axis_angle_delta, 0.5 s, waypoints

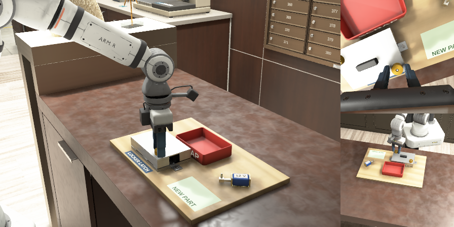R 427 -296 72, 0 0 -100, -65 -76 0, 33. Camera -272 -832 560, 74 53 -40, 57 -82 -2

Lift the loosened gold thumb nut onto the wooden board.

position: 0.0 0.0 0.0; rotation: -0.01 0.00 -1.00 68.2
